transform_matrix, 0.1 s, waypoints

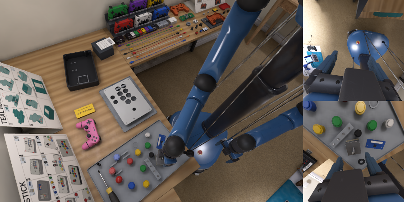R 517 114 889, 0 0 -100, -33 -95 0, 68. L 180 216 793, 0 0 -100, 0 -100 0, 94. Base. Camera 704 192 1734, -26 -40 -88, -91 41 8
right matrix: 0.945 -0.327 -0.002 0.517 -0.327 -0.945 0.000 0.114 -0.002 0.001 -1.000 0.889; gripper: 0.068
left matrix: 1.000 0.000 0.000 0.180 0.000 -1.000 0.000 0.216 0.000 0.000 -1.000 0.793; gripper: 0.094
base: 0.000 0.000 0.000

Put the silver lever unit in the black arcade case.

right matrix: 0.944 -0.331 -0.002 0.526 -0.331 -0.944 -0.001 0.110 -0.001 0.001 -1.000 0.889
left matrix: 1.000 0.000 0.000 0.180 0.000 -1.000 0.000 0.217 0.000 0.000 -1.000 0.792
